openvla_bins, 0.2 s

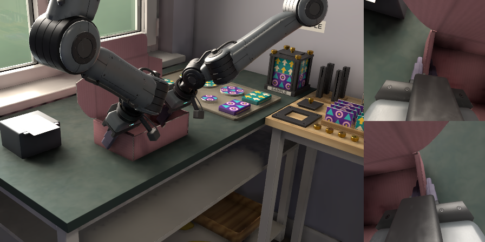R -55 -8 1392, -47 60 65, 64 -29 72, 13. L -196 56 1229, -47 60 65, 62 -30 73, 14. Base. Camera 1330, 4 -91 -40

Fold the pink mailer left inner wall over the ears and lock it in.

128 128 128 128 128 128 18 128 130 129 128 128 128 18 128 128 128
